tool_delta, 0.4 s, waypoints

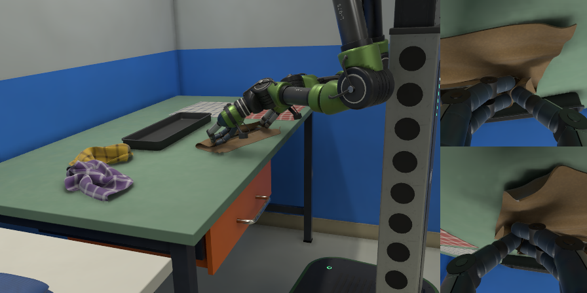R 152 373 1554, -49 73 47, -50 21 -84, 0, tips 0 -1 143, 12 6 145, -12 13 146. L -35 373 1351, -50 73 47, -78 -14 -60, 0, tips 0 6 142, 12 -7 145, -12 -9 146. Base. Camera 1204, -1 28 96, 100 5 0

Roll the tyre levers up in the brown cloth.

R511499488500502500524t500480503i500514501m500507501 L511503489500502500524t500515503i500487501m500489501 B500500500
